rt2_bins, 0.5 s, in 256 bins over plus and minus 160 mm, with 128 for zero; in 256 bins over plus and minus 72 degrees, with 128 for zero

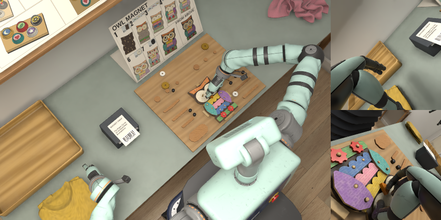R 400 -270 27, 1 -5 -100, 0 100 -5, 14, tips 14 20 91, 15 57 88, 6 36 62. L 399 336 190, -1 0 -100, -100 0 1, 81, tips 13 10 103, 18 -89 104, 3 -90 105. Base. Camera 76 344 1431, 27 -27 -93, -67 -74 2

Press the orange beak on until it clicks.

0 128 129 141 128 128 127 199 128 128 128 128 131 130 128 128 128 128 127 128 128 128 128 0 128 128 128 128 128 128 128 128 128 128 128 128
